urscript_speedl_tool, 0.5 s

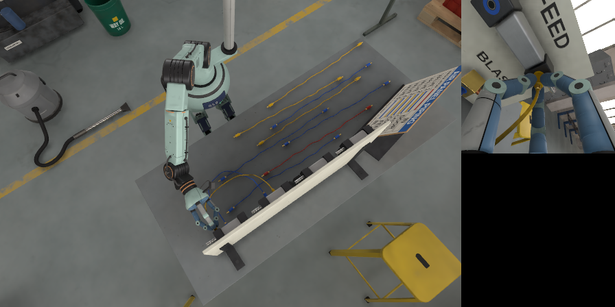R -147 993 113, 56 11 -82, -68 -50 -54, 6, tips 0 -11 146, 10 6 145, -9 5 145. Base. Camera 2083, -8 93 36, 100 8 0

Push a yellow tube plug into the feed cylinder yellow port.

speedl(in_tool([-0.001, 0.000, -0.015, 0.00, 0.00, 0.00]), a=5)
rq_move(234)
set_thumb([0.000, -0.054, 0.029])
set_index([0.060, 0.036, 0.047])
set_middle([-0.056, 0.033, 0.043])
set_base([0.001, 0.000, 0.001])
